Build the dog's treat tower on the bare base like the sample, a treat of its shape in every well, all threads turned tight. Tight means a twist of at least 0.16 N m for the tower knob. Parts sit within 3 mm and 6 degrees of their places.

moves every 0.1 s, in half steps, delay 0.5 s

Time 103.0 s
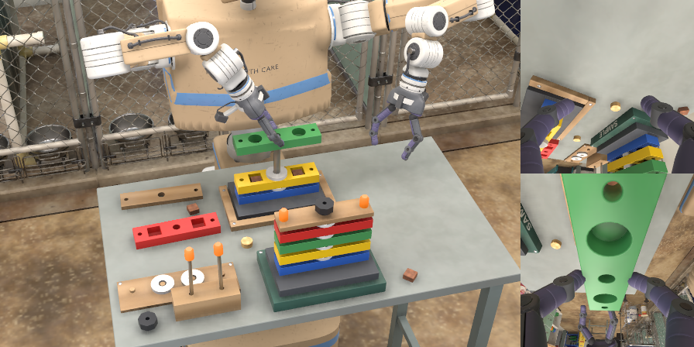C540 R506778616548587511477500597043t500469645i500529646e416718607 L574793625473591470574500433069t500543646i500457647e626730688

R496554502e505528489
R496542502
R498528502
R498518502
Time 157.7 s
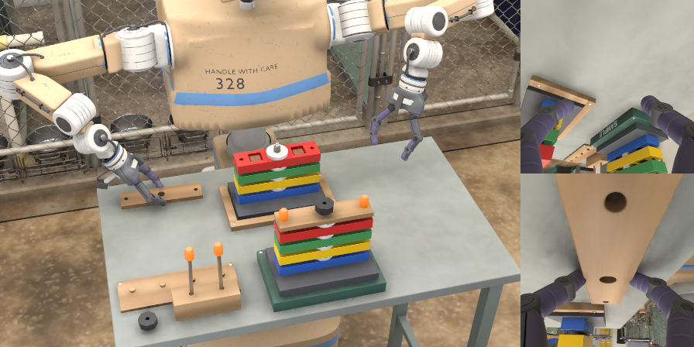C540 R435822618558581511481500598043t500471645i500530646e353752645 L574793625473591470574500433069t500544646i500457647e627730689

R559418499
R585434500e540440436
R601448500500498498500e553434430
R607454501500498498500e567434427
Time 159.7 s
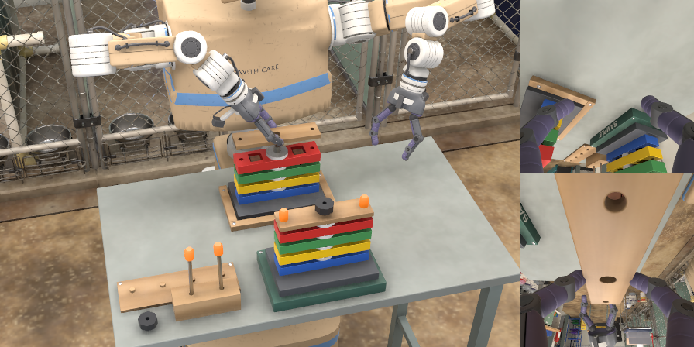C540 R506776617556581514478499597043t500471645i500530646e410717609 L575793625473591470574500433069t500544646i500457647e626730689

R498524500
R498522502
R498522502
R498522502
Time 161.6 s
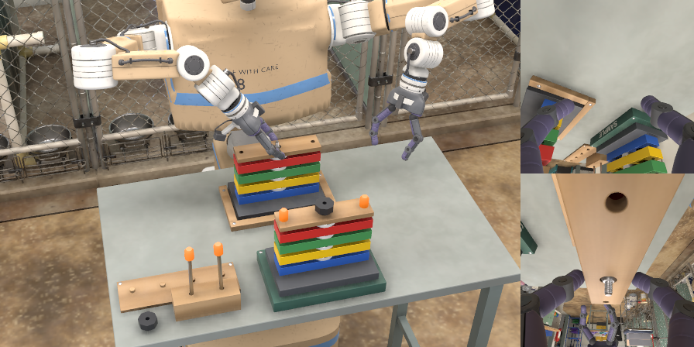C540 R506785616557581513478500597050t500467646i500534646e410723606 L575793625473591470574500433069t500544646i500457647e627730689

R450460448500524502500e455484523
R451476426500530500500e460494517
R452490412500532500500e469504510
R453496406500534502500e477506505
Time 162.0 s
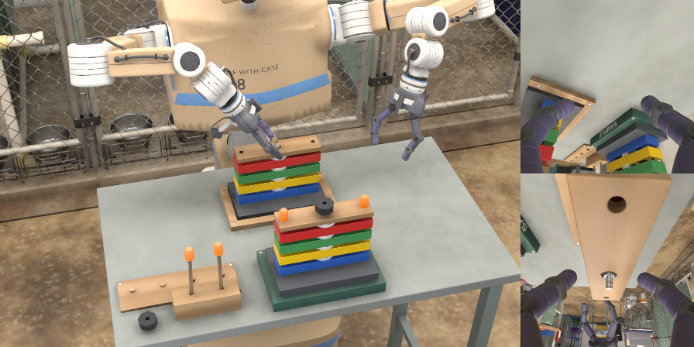C540 R504782615557581513478500597063t500460646i500540646e407721607 L575793625473591470574500433069t500544646i500457647e627730689

R455500406500534502500e485506504
R457500406500532502500
R455498404500534502500
R455498406498534502500
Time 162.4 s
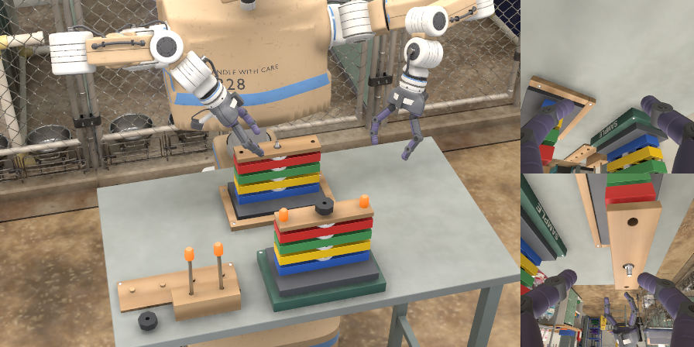C540 R493773602558581502497500600063t500460646i500540646e396718612 L574793625473591470574500433069t500544646i500457647e627730689

R455498404498534500500
R455500404500534502500
R459498404500534502500
R459498406498534502500
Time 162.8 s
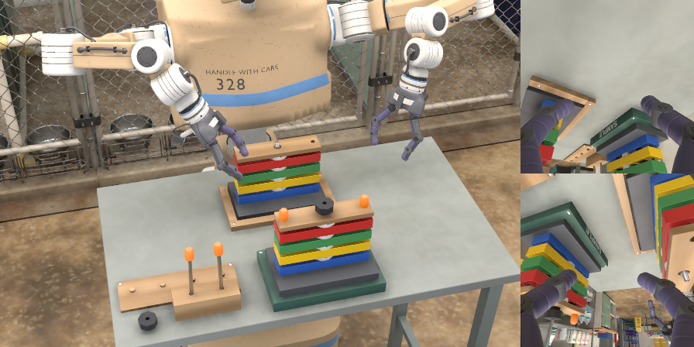C540 R485774584557582491517499599063t500460646i500540646e393719613 L574793625473591470574500433069t500544646i500457647e627730689

R457498404498534502500
R457500404498534502500
R462502413498532500500
R467504424498528500500
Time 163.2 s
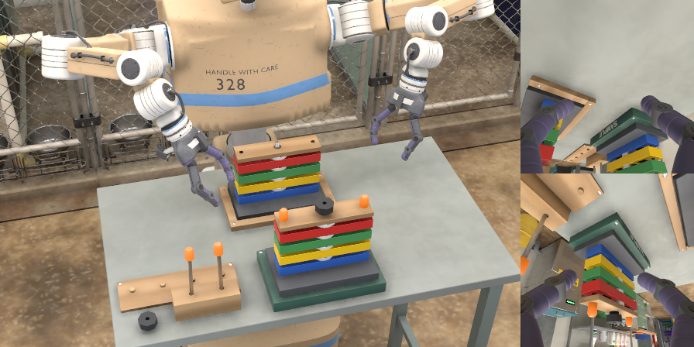C540 R475774563552582478540499592063t500460646i500540646e394720612 L574793625473591470574500433069t500544646i500457647e627730689

R474510445500522502500
R484514464498516502500
R494512485
hold
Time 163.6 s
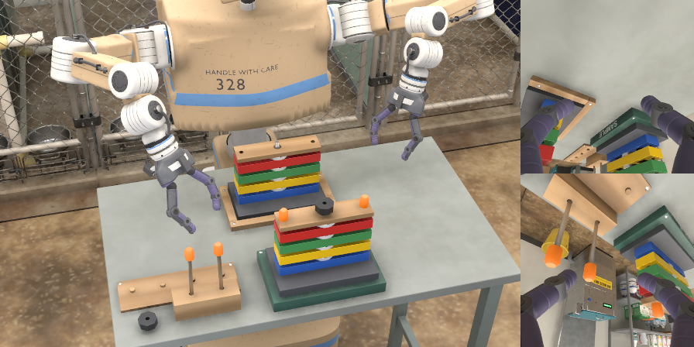C540 R466774543545583466561499579063t500460646i500540646e400721609 L574793625473591470574500433069t500544646i500457647e627730689

hold
hold
hold
hold
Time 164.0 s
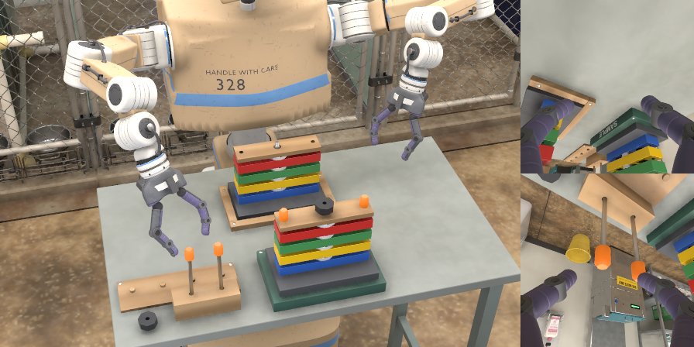C540 R461776530538583460573500569063t500460646i500540646e407723607 L574793625473591470574500433069t500544646i500457647e627730689

R498498504
hold
hold
hold
R498508504t500512500i500488500e504498498
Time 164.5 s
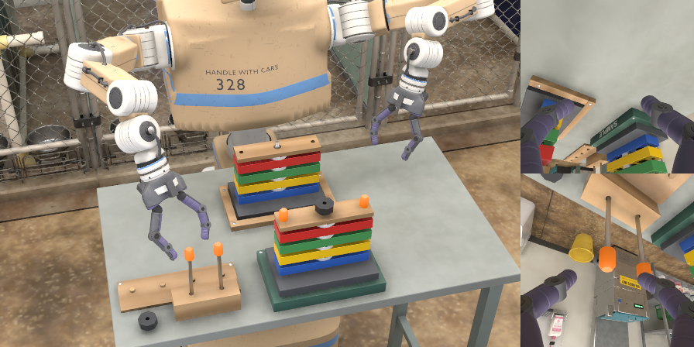C540 R461777529538583459573500568063t500460646i500540646e407723606 L574793625473591470574500433069t500544646i500457647e627730689

R498520504
R498526504t500512500i500488500
R498526504t500511500i500488500
R498516502502500500500t500511500i500488500
Rt500511500i500488500
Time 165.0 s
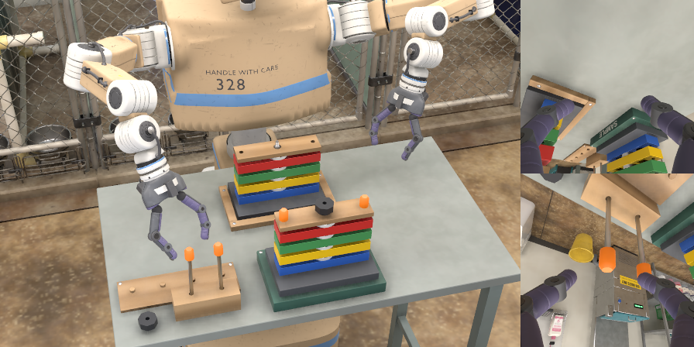C540 R461777529538583459573500568063t500460646i500540646e406723607 L574793625473591470574500433069t500544646i500457647e627730689

hold
Rt500507498i500489497
Rt500517493i500475489
Rt500526486i500463477
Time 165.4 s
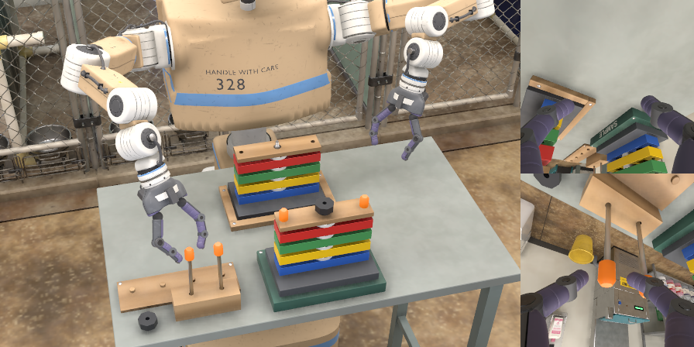C540 R461782529538583459573500568036t500474646i500527646e405725606 L574793625473591470574500433069t500544646i500457647e627730689

Rt500527485i500462476
Rt500528485i500461476
Rt500527485
hold
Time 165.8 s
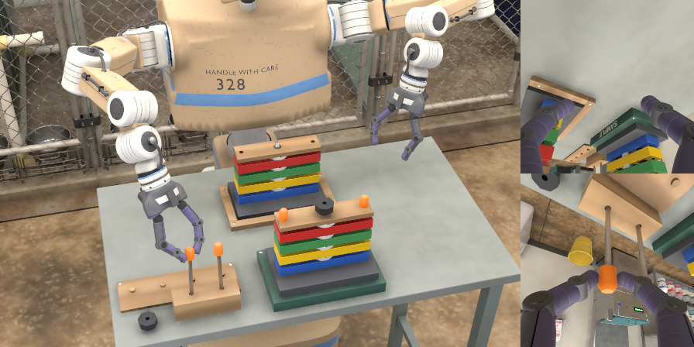C540 R461783529538583460573500568015t500484646i500516646e406725606 L574793625473591470574500433069t500544646i500457647e627730689

Ri500461475
hold
hold
R500494504
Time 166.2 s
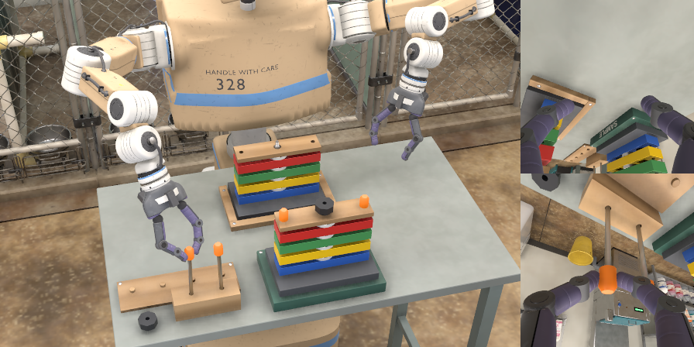C540 R461783529538583459573500568012t500486645i500515646e406725606 L574793625473591470574500433069t500544646i500457647e627730689

R500478504
R500456504
R500436504500496500500
R503426510500490500500
R508428531500482500500
R514432554500474498500
R519444577500470498500
R521454591500468500500
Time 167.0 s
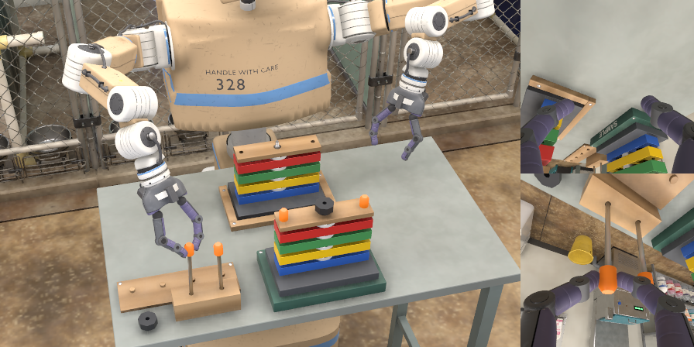C540 R461779529538583459573500568012t500486645i500515646e407723606 L574793625473591470574500433069t500544646i500457647e627730689

R525462598500466500500
R526464600500464498500
R525464598500464498500
R526464600500464498500
